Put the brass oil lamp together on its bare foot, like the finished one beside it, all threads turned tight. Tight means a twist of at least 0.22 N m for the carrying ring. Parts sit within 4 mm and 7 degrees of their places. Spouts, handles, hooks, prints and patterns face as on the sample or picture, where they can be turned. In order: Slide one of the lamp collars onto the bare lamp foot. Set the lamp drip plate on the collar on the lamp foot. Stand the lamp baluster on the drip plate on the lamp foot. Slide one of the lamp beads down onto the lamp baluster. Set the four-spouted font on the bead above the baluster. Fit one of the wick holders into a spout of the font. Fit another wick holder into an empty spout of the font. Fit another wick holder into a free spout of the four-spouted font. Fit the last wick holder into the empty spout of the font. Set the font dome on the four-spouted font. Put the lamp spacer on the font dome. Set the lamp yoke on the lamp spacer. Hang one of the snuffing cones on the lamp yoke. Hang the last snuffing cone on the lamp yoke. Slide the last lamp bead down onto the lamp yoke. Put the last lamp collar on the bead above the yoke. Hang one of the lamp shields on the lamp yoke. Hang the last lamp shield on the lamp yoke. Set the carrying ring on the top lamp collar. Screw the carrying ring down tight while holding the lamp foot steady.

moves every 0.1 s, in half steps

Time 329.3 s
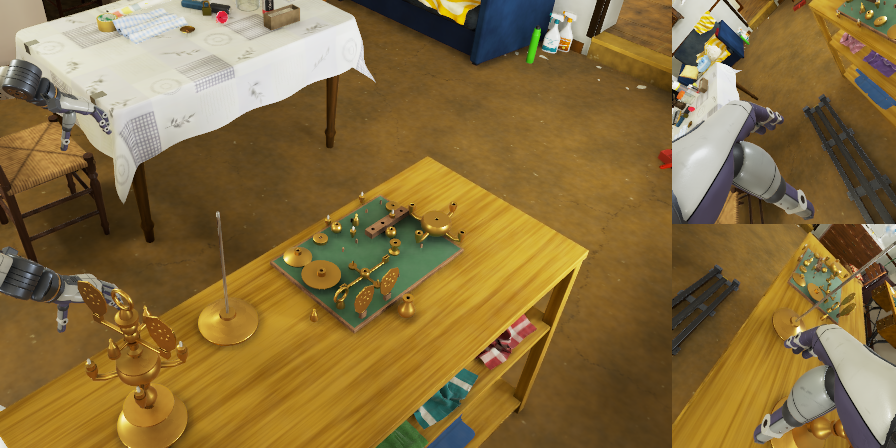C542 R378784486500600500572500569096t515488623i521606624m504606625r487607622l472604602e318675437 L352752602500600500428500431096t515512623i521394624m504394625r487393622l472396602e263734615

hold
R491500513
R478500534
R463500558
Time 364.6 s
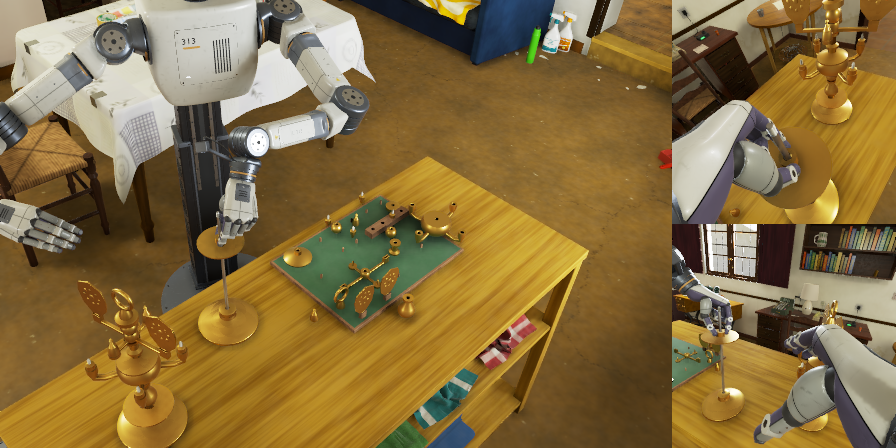C542 R366748511565572524570456443096t515488623i521606624m504606625r487607622l472604602e307738590 L445766527464593490476501597009t516471624i515438626m507455563r490457556l478458551e515734615

L500602500e492546515
L500600500
L500598500
L500598500
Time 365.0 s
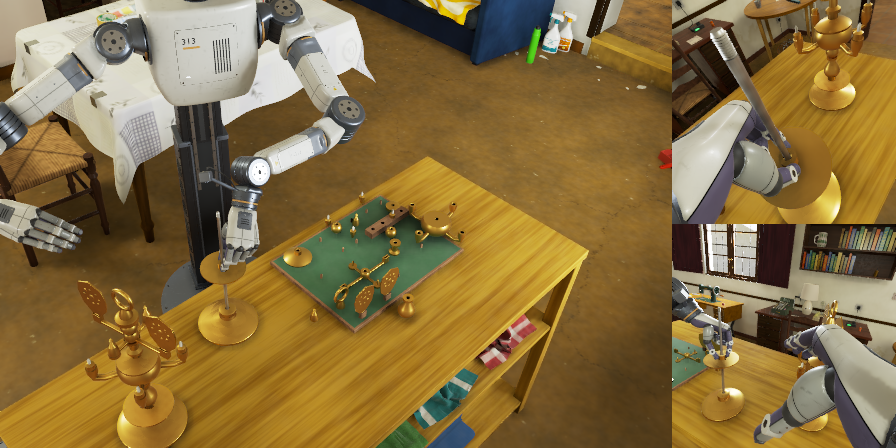C542 R366748511565573524570456443096t515488623i521606624m504606625r487607622l472604602e307738590 L445786527464593490476501597009t516471624i515438626m507455563r490457556l478458551e513743618

L498600500t501484496
L500600500e478540514
L500596500e477536511
L500584500e479530510
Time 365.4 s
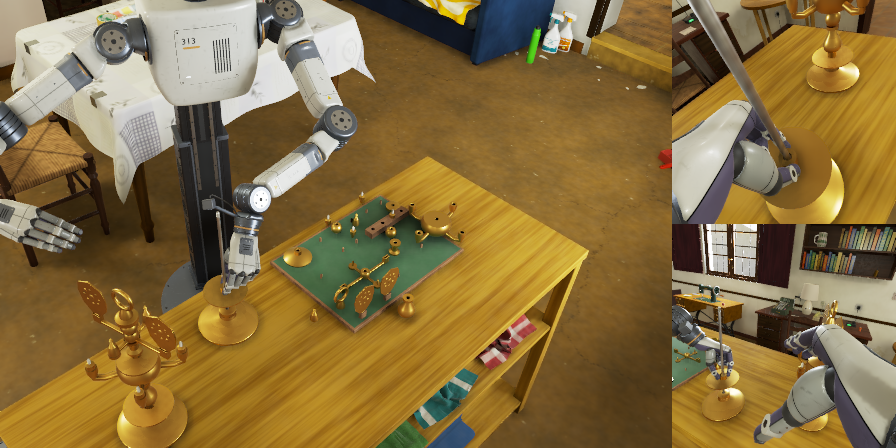C542 R366748511565573524570456443096t515488623i521606624m504606625r487607622l472604602e307738590 L445806527464593490477501597009t515471624i515438626m507455563r490457556l478458551e509752620

L500566502
L500542500
L500526500
L500510500
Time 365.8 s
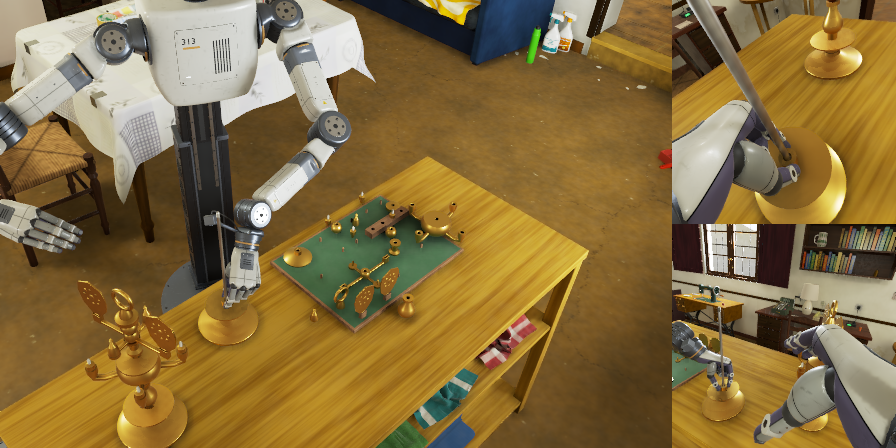C542 R366748511565572524570456443096t515488623i521606624m504606625r487607622l472604602e307738590 L445816527464593490476501597009t515471624i515438626m507455563r490457556l478458551e505756622

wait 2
L500500500
hold
Lt500492498i501508498
Lt501500500i500501500
Lt500502500i500498500
Lt500504500i500496500
L500500500t500507499i500491499m500500502r500501502l500501501
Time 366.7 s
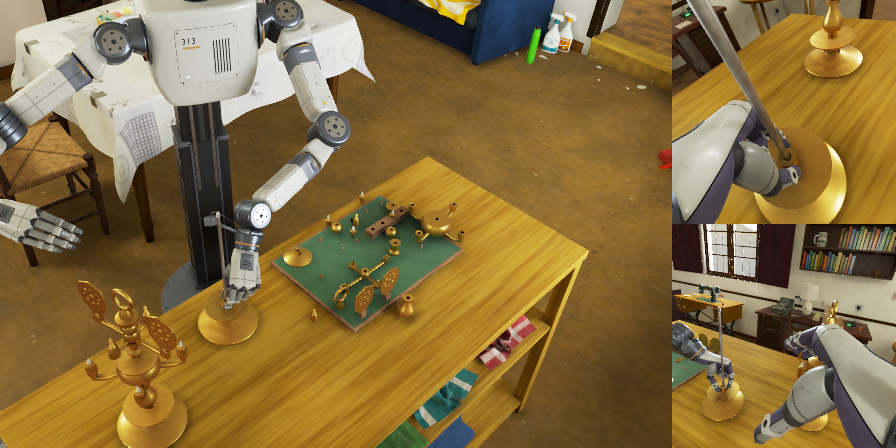C542 R366748511565572524570456443096t515488623i521606624m504606625r487607622l472604602e307738590 L445817527464593490476501597013t515473625i515435626m507455563r490457556l478458551e505756622

Lt500506500m500500504r500502504l501502505
Lt500502500i500496500m500500506r500501503l500501504
L504496500t500505500i500495500m500500506r500501506l501502504
L520486504t500511500i500489500m500500505l501501504
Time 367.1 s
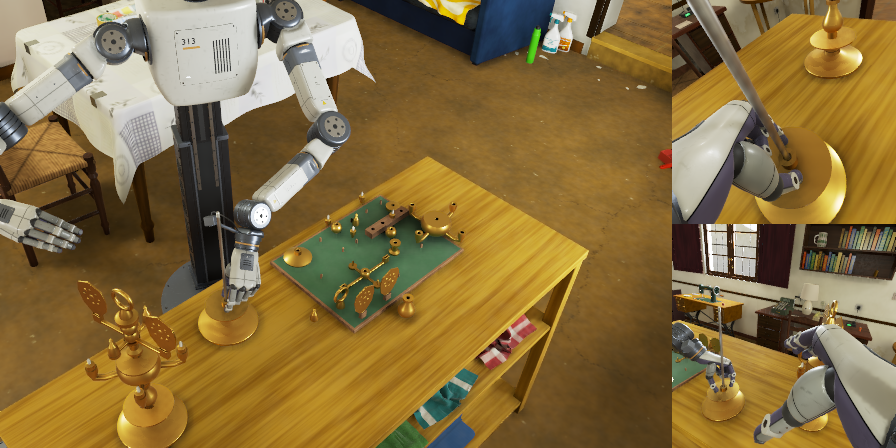C542 R366748511565572524570456443096t515488623i521606624m504606625r487607622l472604602e307738590 L445817527464593490476501597023t515479624i515427625m507455569r490459561l478460555e505756622

L542472507m500501505r500501505l501501504
L570464506500496502500r500500502
L595462500500492502500r500500502e562472521
L610472488500486500500i500499500e554470518
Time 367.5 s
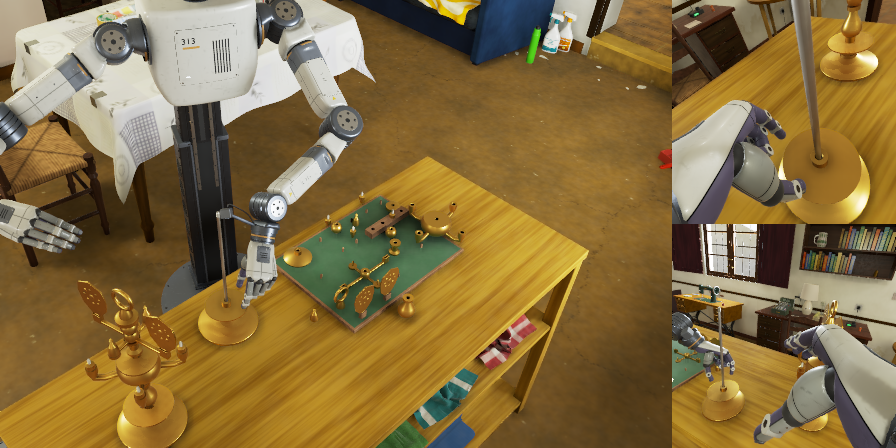C542 R366748511565572524570456443096t515488623i521606624m504606625r487607622l472604602e307738590 L458810528464592489474501596037t515489624i515418625m507456574r490460565l479461559e515753625

L613484476500484500500
L614492472500482500500
L616492471500480502500
L616492473500480500500
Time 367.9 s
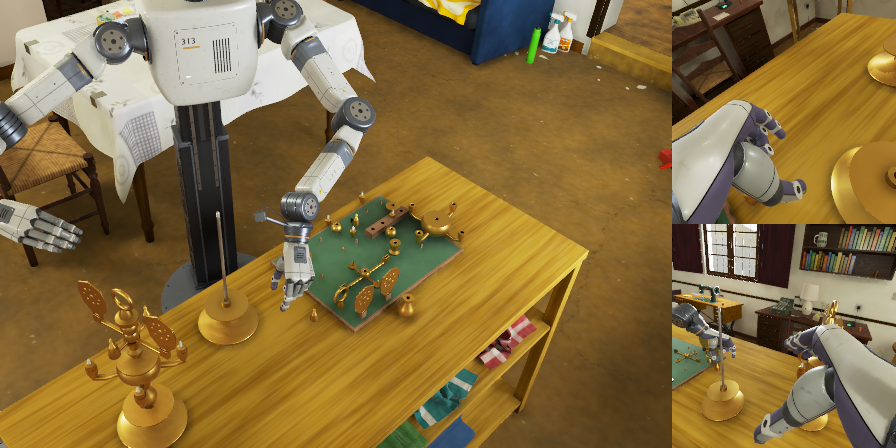C542 R366748511565572524570456443096t515488623i521606624m504606625r487607622l472604602e307738590 L481808523465592484462501593038t515490624i515417625m507456574r490460566l479461559e522749628

L616494473500480500500e518478500
L616492473500480500500
L616492473500480500500
L616492473500482500500
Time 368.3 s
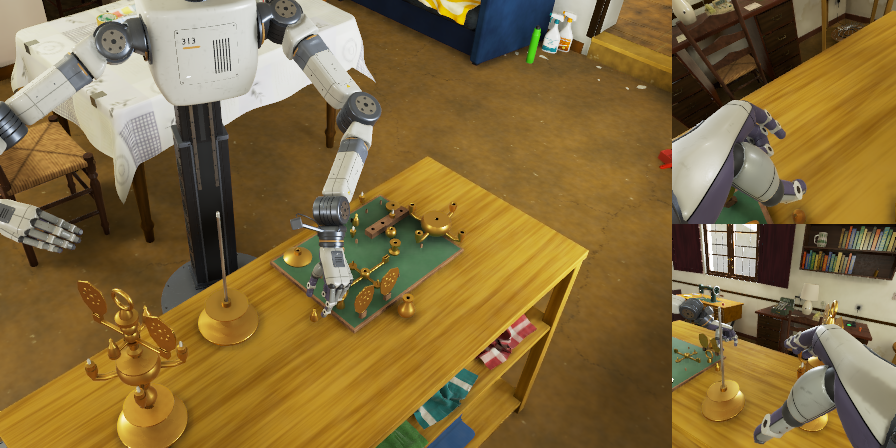C542 R366748511565572524570456443096t515488623i521606624m504606625r487607622l472604602e307738590 L504806517467592480450501587038t515490624i515417625m507456574r490460566l479461559e525745628

L616492473500482500500
L615494479500480500500
L616498489498480500500
L616504507498480500500
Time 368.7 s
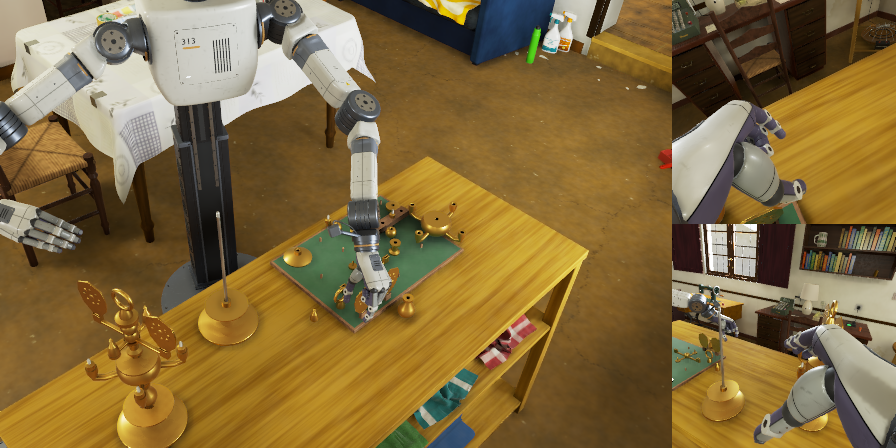C542 R366748511565572524570456443096t515488623i521606624m504606625r487607622l472604602e307738590 L524805513469592476440501580038t515490624i515417625m507456574r490460566l479461559e524742625

L614510529500480500500e521494514
L603518554500480500500e542498539
L591522570500482500500
L577530587500484500500
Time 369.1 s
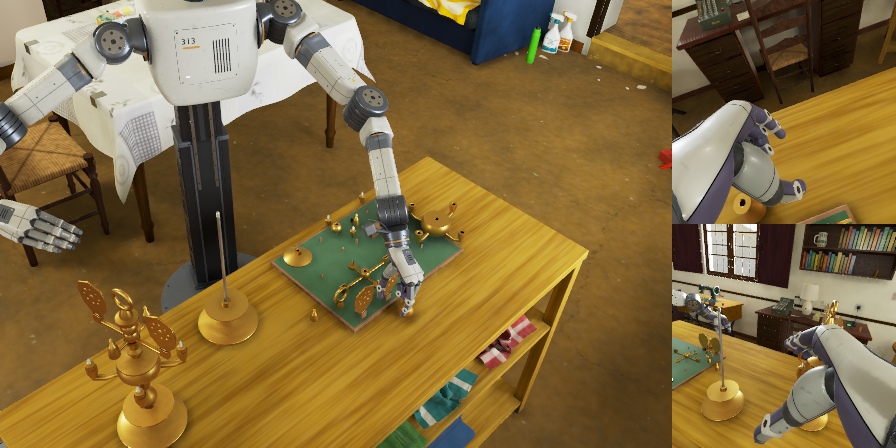C542 R366748511565572524570456443096t515488623i521606624m504606625r487607622l472604602e307738590 L548808522473592472429501571038t515490624i515417625m507456574r490460566l479461559e530742632

L568528592500486500500
L559538589500488500500
L550546578500490500500
L525550545500492500500
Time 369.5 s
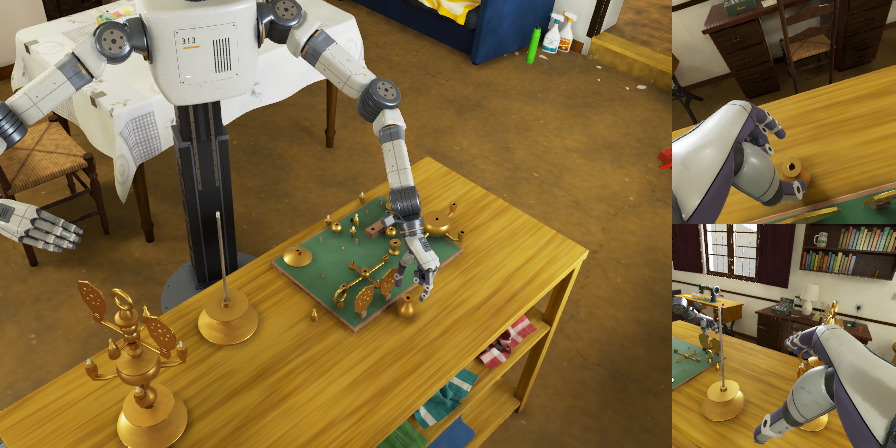C542 R366748511565572524570456443096t515488623i521606624m504606625r487607622l472604602e307738590 L561815539475592469423501564038t515490624i515417625m507456574r490460566l479461559e539745647

L508546515
L496528498
L498512498
hold
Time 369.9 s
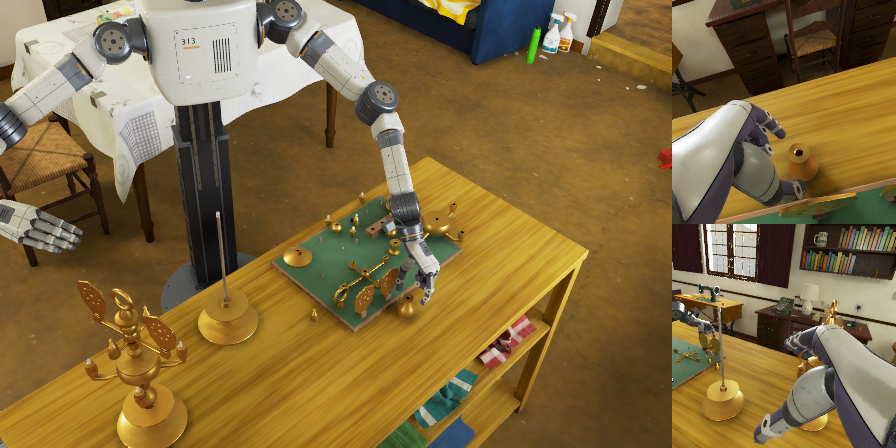C542 R366748511565572524570456443096t515488623i521606624m504606625r487607622l472604602e307738590 L561821541476592469422501563038t515490624i515417625m507456574r490460566l479461559e538748647

hold
hold
L496514496
L493530489
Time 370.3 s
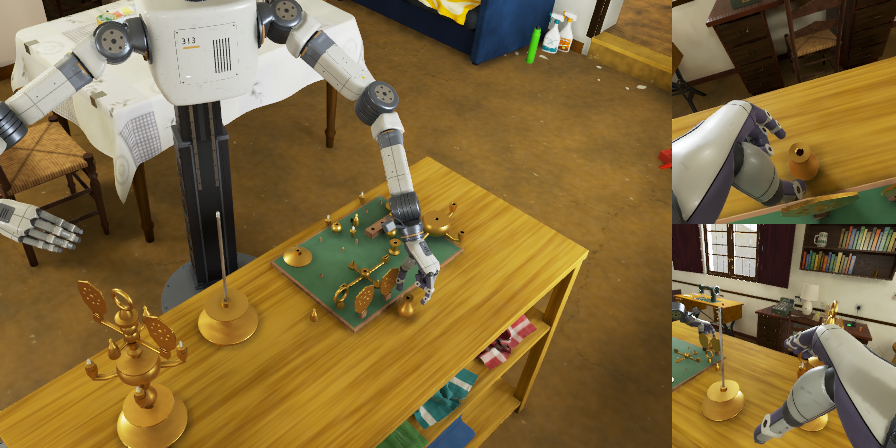C542 R366748511565573524570456443096t515488623i521606624m504606625r487607622l472604602e307738590 L562822541476592469422501562038t515490624i515417625m507456574r490460566l479461559e537748647

L489540487
L489538489
L491532491
L495526493
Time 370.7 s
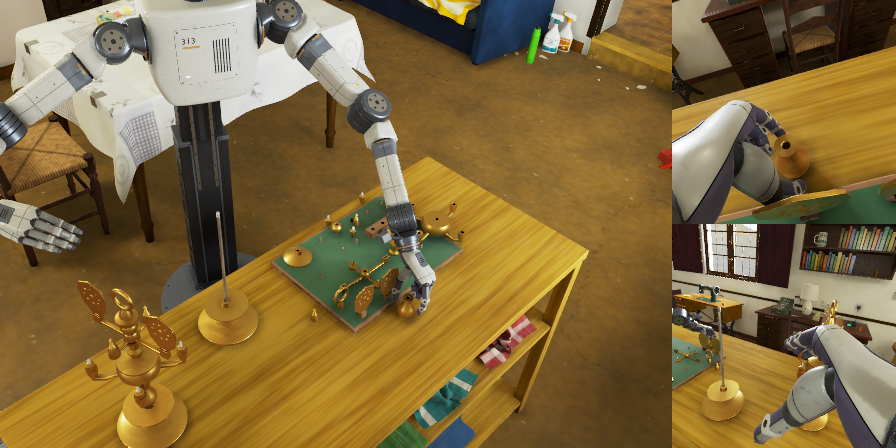C542 R366748511565572524570456443096t515488623i521606624m504606625r487607622l472604602e307738590 L559829539476592469422501563038t515490624i515417625m507456574r490460566l479461559e532751642

L496514496
L498506498
hold
hold
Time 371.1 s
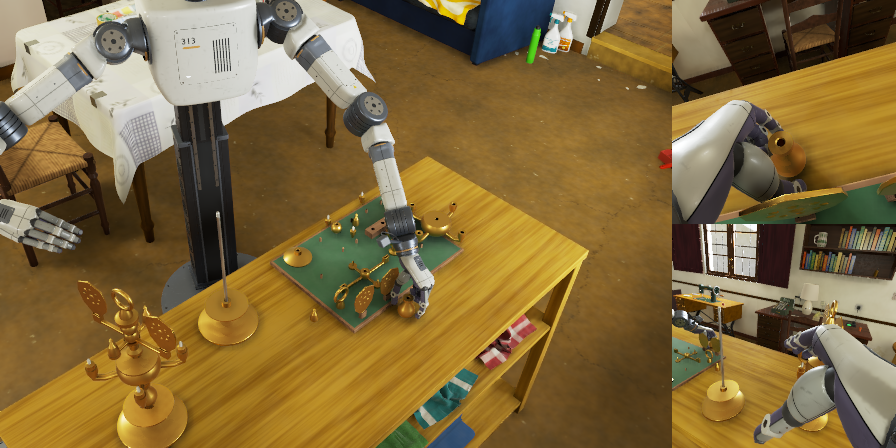C542 R366748511565572524570456443096t515488623i521606624m504606625r487607622l472604602e307738590 L559831538476592469422501563038t515490624i515417625m507456574r490460566l479461559e530752640

hold
L500500500t500495500i500505500
hold
Lt500495500i500505500
Lt500496500i500505500
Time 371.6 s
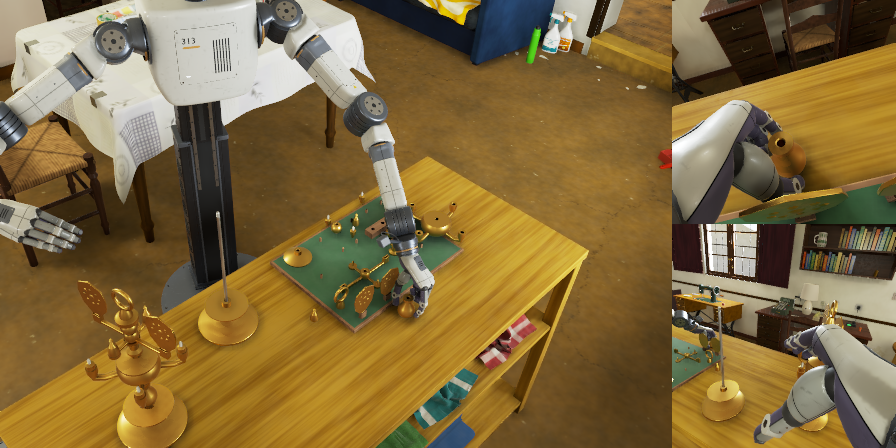C542 R366748511565572524570456443096t515488623i521606624m504606625r487607622l472604602e307738590 L559831538476592469422501563030t515485624i515423625m507456574r490460566l479461559e530752640

Lt500497500i500505500
Lt500496500i500505500
Lt500496500i499500500
Lt500500499i500501500
Lt500494499i501508499m500500499r500500499
Lt501487498i502515497m500500497r500500497l500499498
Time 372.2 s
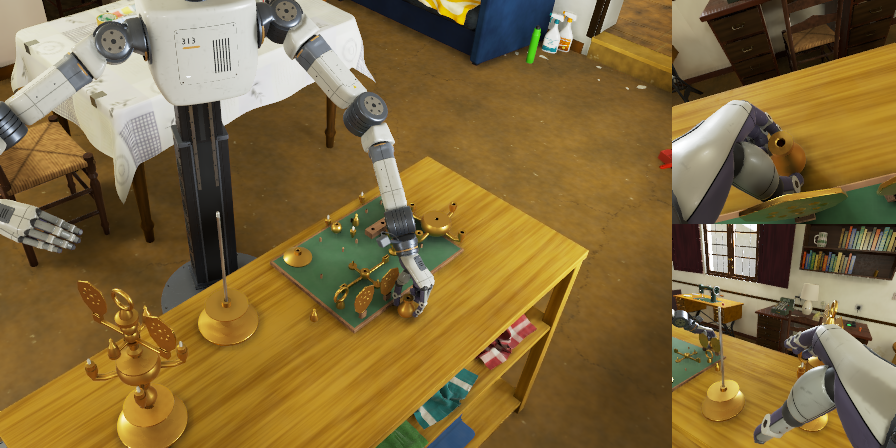C542 R366748511565572524570456443096t515488623i521606624m504606625r487607622l472604602e307738590 L559831538476592469422501563026t515482624i515426625m507456574r490460566l479461559e530752640

Lt501483497i502518496l501500497
Lm500500497r500500497l501500497
L500490500t501483497i502518496m500500497r500500497l501500497
L500474500m500500497r500500497e521484512
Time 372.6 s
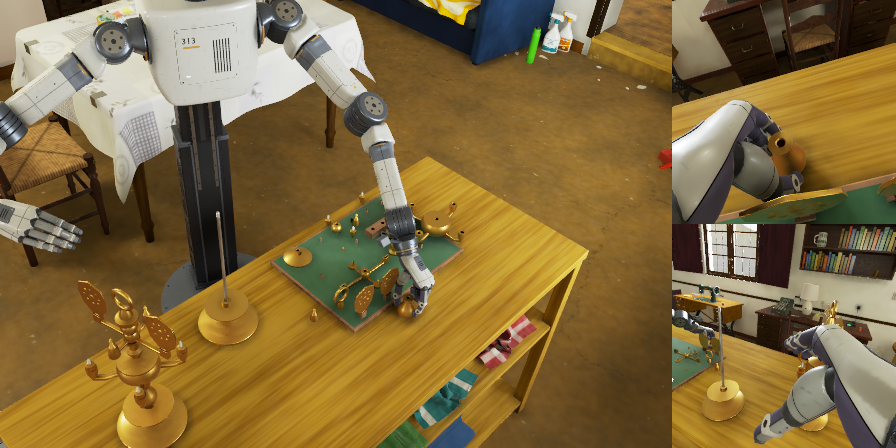C542 R366748511565572524570456443096t515488623i521606624m504606625r487607622l472604602e307738590 L559831538476592469422501563024t515480624i515427625m507456570r490460563l479461556e530752640

L498448498m500500497r500500497l500500498
L494424495500502500500t501490498i501508498m500500497r500500497l500500498
L479408486500504502500t500497500i500502500m500500497l500499498
L461400470500508502500t500498500i500501500m500500497r500499498
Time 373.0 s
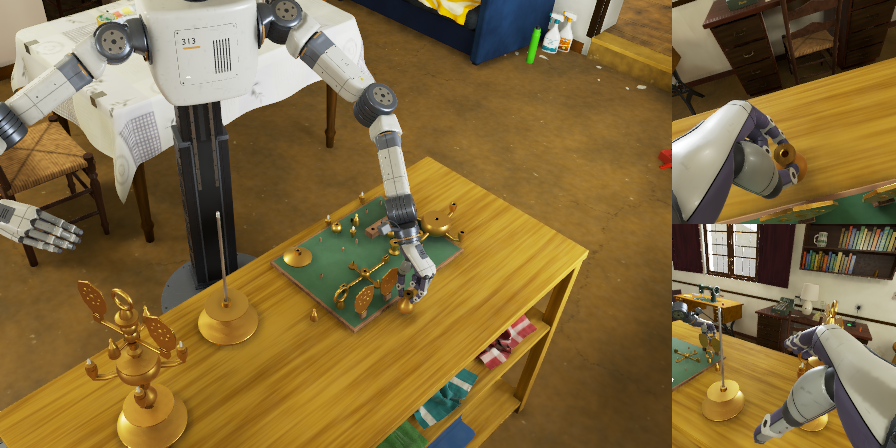C542 R366748511565572524570456443096t515488623i521606624m504606625r487607622l472604602e307738590 L558818537476592469423501563009t515471623i516437624m507456566r491460559l479461553e537746645

L442398459500512500500t500496499i500505499m500499498l500499499
L435402455500514500500t501493498i501508498m500499498r499499498l500499499e508460479
L430408456500514500500t501491498i501510498r499499499
L430420460500514500500t501492498i501508498r499499499l500499499
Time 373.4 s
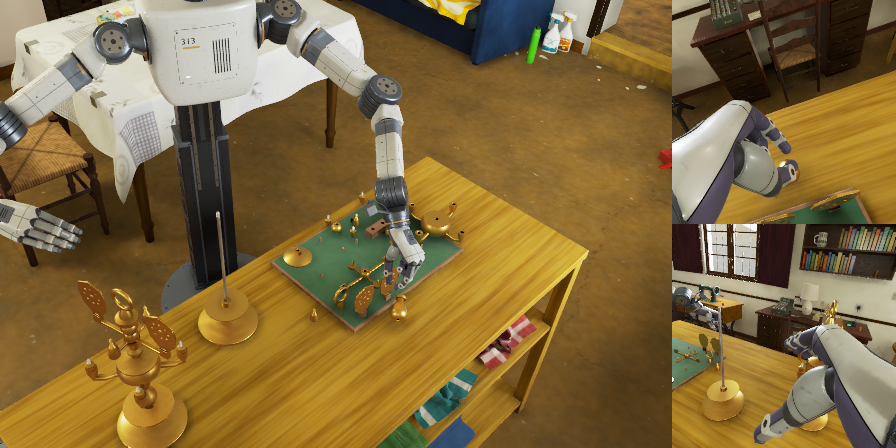C542 R366748511565572524570456443096t515488623i521606624m504606625r487607622l472604602e307738590 L545799528473592471428501570001t516465622i517444622m507455563r490459557l479459551e539739641

L427426468500514500500t499504503i499495503m499501511r500501509l500502508
L450450480500510500500t499505503i499494503
Lt499503503i499496503
L498500500t500496501i500502501
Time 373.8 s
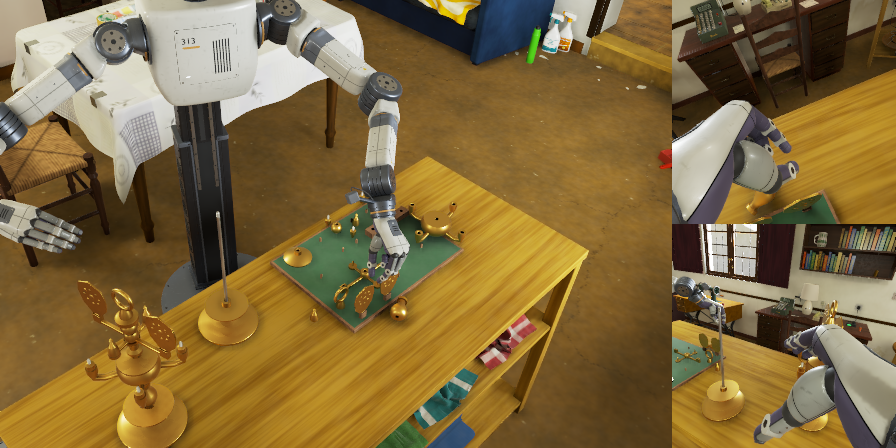C542 R366748511565572524570456443096t515488623i521606624m504606625r487607622l472604602e307738590 L535788524472592473433501574004t515467624i516440625m506457573r490460565l478461559e539736638

Lt500494500i500504500m500500501
L502500500t500493500i501506500
Lt500494500i501505500
Lt500495500i501505500
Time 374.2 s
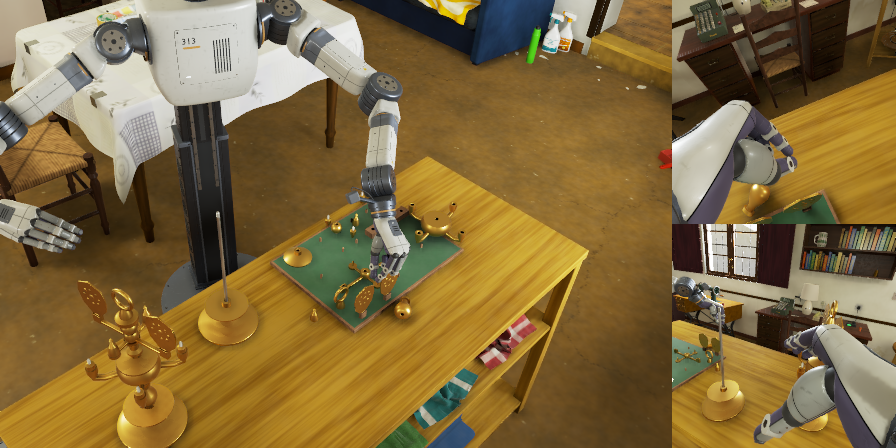C542 R366748511565572524570456443096t515488623i521606624m504606625r487607622l472604602e307738590 L535788524471592473433501574000t515460625i517446626m506457574r490460566l478461559e539736638

Lt500493497i501508497m500500499
Lt501486495i502515495m500500497r500500497l501499498
Lt501489496i502511496l501499497
L502500502t501494498i501506498m500500498l501500498
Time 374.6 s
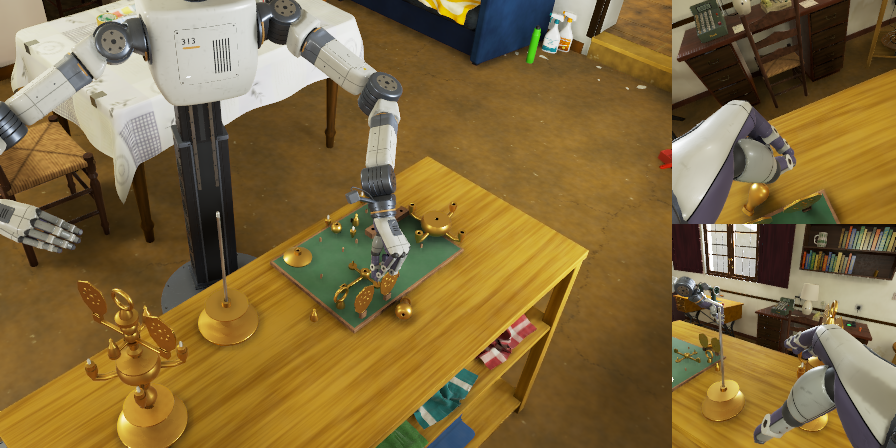C542 R366748511565572524570456443096t515488623i521606624m504606625r487607622l472604602e307738590 L535788524471592473433501574000t515458624i517449626m506457572r490460563l479460557e539736638

L509492507500494504500t501505500i500495501r500500501l501500500
L520490516499488510500t500520500i498477502m500500502r500500502l500500502
L537504528496480516500t500529500i498469502m500500503r500500502l500500502
L548524538496474520500t500525499i499471499r500500502l500500502
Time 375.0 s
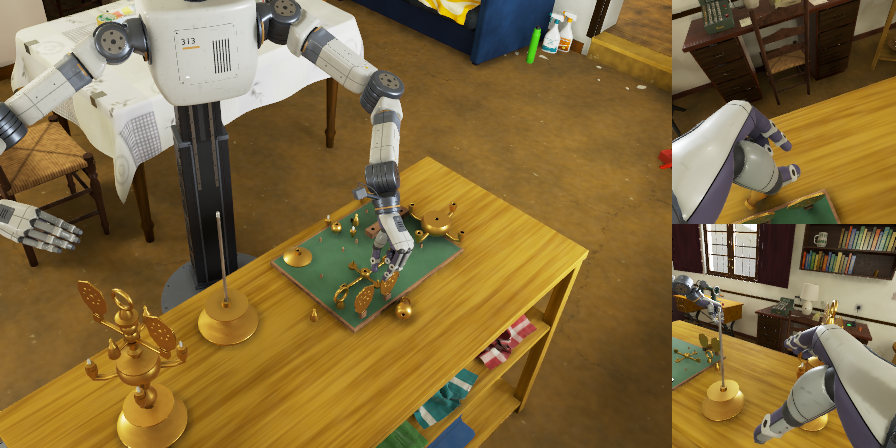C542 R366748511565572524570456443096t515488623i521606624m504606625r487607622l472604602e307738590 L539787527468590470428498569018t515477625i516431628m506457573r490460565l479461559e541736642

L554536540496472522500t500513499i499485498
L554538540495470524500
L550540540495472524500
L552544540495470524500
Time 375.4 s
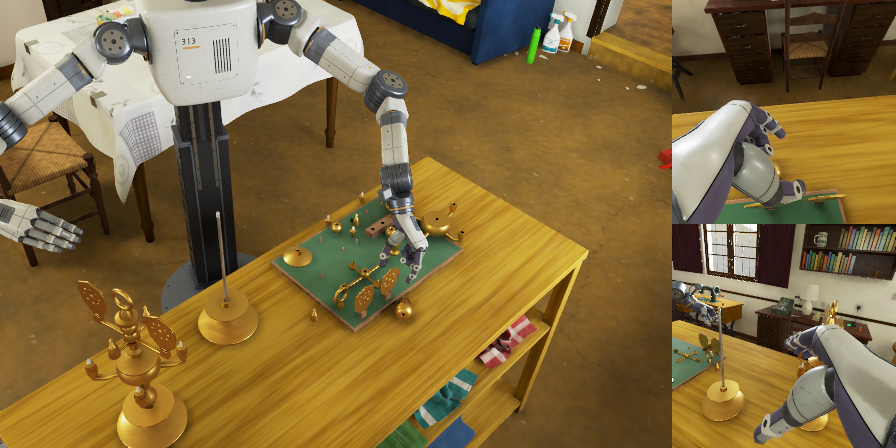C542 R366748511565572524570456443096t515488623i521606624m504606625r487607622l472604602e307738590 L549795535462583460417487554039t515490624i515416626m506457574r490460566l479461560e543740650

L550548540496472522500i500501500e507514531
L552556540496472522500
L548568538496472522500
L544584535498474522500
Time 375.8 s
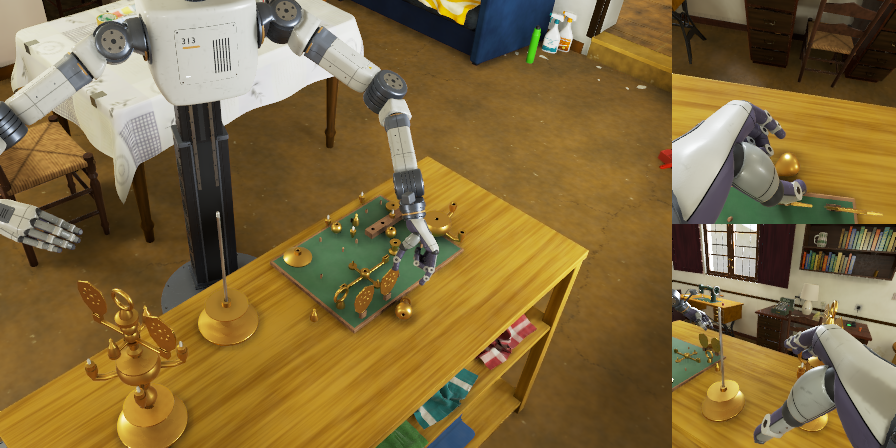C542 R366748511565572524570456443096t515488623i521606624m504606625r487607622l472604602e307738590 L559805542458576449410475537038t515490624i515417626m506457574r490460566l479461560e544744656

L530590519498478518500
L517586506497484512500
L499566492497490506500
L491542487
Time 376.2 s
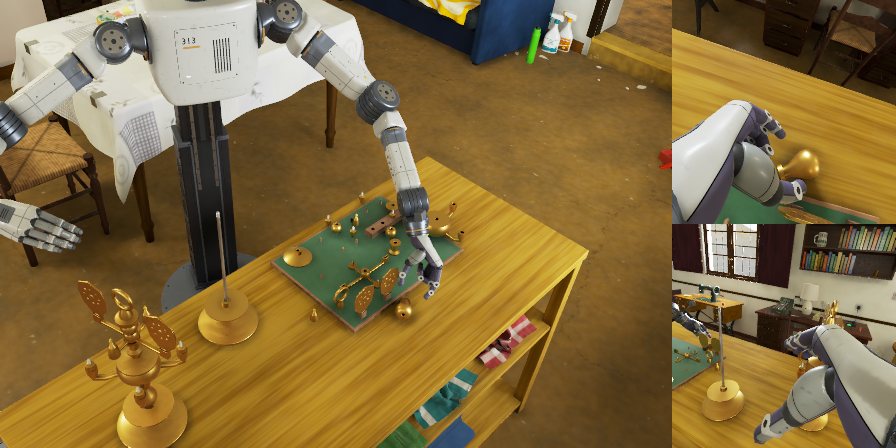C542 R366748511565573524570456443096t515488623i521606624m504606625r487607622l472604602e307738590 L563821544458570443409467527038t515490624i515417626m506457574r490460566l479461560e538751653

L491518489
L498506496
L502500500
hold
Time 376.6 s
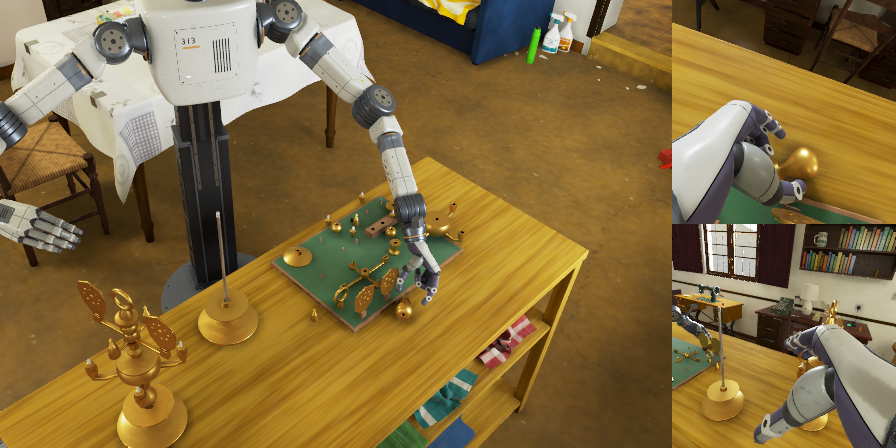C542 R366748511565572524570456443096t515488623i521606624m504606625r487607622l472604602e307738590 L562824543458570443409467527038t515490624i515417626m506457574r490460566l479461560e536753651

hold
L494506495500498500500
L487518487500496500500
L480528480500496500500
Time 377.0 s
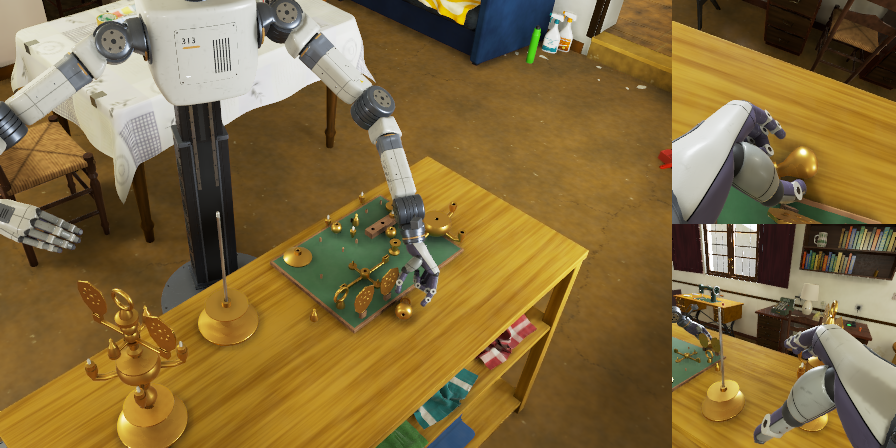C542 R366748511565572524570456443096t515488623i521606624m504606625r487607622l472604602e307738590 L561825542459570442409467525038t515490624i515417626m506457574r490460566l479461560e535753649

L480530478500496500500
L482526478
L486522482500498500500
L491514489
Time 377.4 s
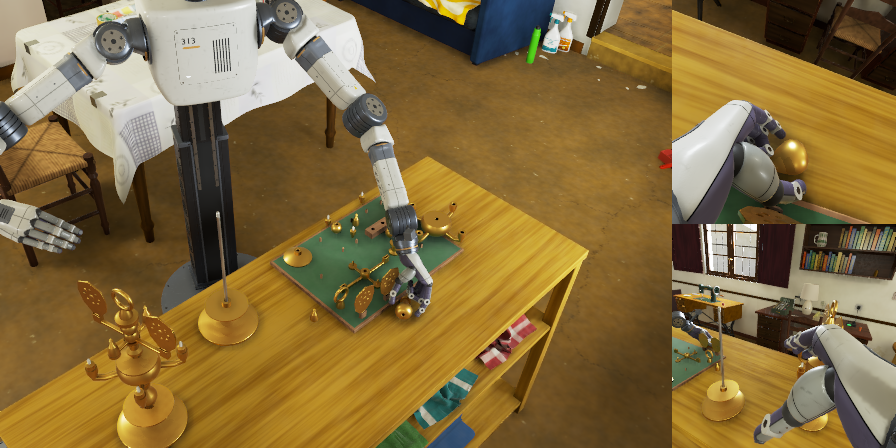C542 R366748511565572524570456443096t515488623i521606624m504606625r487607622l472604602e307738590 L558830538460570442409467524038t515490624i515417626m506457574r490460566l479461560e530756643

hold
L500500498
hold
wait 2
Lt500495500i500504500
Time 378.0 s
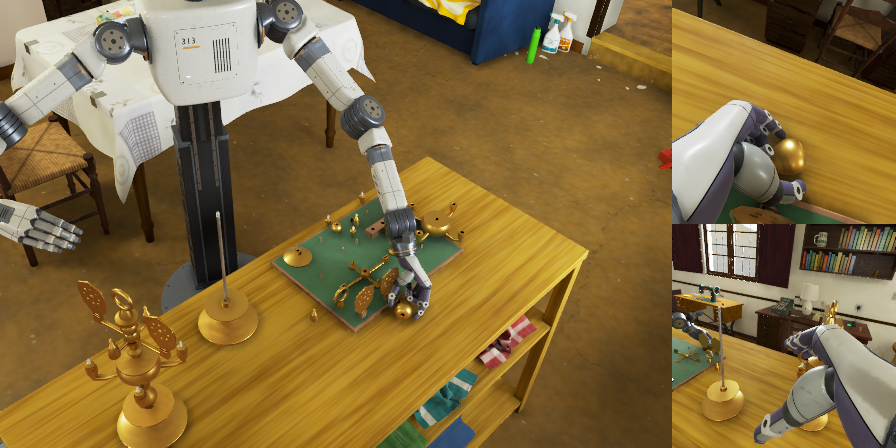C542 R366748511565572524570456443096t515488623i521606624m504606625r487607622l472604602e307738590 L557831537460570441408467524038t515490624i515417626m506457574r490460566l479461560e528756642

hold
Lt500495500i500504500
Lt500496500i500505500
Lt500496500i500505500
